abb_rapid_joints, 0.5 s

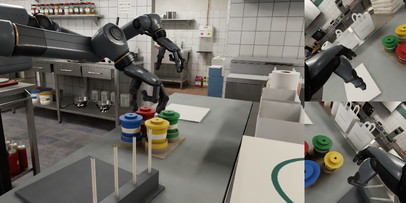R joints 77 41 -78 93 53 -59 60, 664 10 177, 0 0 -100, 95 31 0, 53, tips 16 12 124, 27 81 125, 6 81 125, -13 40 66. L joints 24 66 -6 102 65 -76 11, 610 407 241, -1 -1 -100, -98 17 1, 92, tips 17 8 123, 29 -101 125, 6 -101 125, -13 -40 66. Torso joints 760. Camera 923 -662 392, -33 91 -26, 94 34 1
T_ROB_R: MoveAbsJ [77.1,41.1,-77.7,93.0,53.4,-59.4,60.0], vmax, fine, tool0;
T_ROB_R: g_MoveTo 52.7;
T_ROB_R: Set_thumb [16.2,11.9,123.5];
T_ROB_R: Set_index [26.7,81.1,124.7];
T_ROB_R: Set_middle [5.6,81.0,124.7];
T_ROB_R: Set_ring [-13.1,40.1,66.2];
T_ROB_L: MoveAbsJ [23.9,65.9,-5.5,102.0,65.5,-75.8,11.4], vmax, fine, tool0;
T_ROB_L: g_MoveTo 92.1;
T_ROB_L: Set_thumb [16.8,7.8,123.5];
T_ROB_L: Set_index [28.5,-100.7,124.8];
T_ROB_L: Set_middle [5.6,-100.9,124.6];
T_ROB_L: Set_ring [-13.1,-40.2,66.4];
Set_torso [759.8];

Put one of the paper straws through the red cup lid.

T_ROB_R: MoveAbsJ [75.7,49.5,-74.4,89.3,56.5,-61.7,59.2], vmax, fine, tool0;
T_ROB_R: g_MoveTo 51.9;
T_ROB_R: Set_thumb [16.7,12.4,123.5];
T_ROB_R: Set_index [27.0,81.3,124.7];
T_ROB_R: Set_middle [5.6,81.1,124.7];
T_ROB_R: Set_ring [-13.4,40.7,65.5];
T_ROB_L: MoveAbsJ [23.8,65.9,-5.5,102.0,65.4,-75.7,11.4], vmax, fine, tool0;
T_ROB_L: Set_thumb [16.9,7.8,123.7];
T_ROB_L: Set_middle [5.6,-100.9,124.5];
T_ROB_L: Set_ring [-13.3,-40.3,66.3];
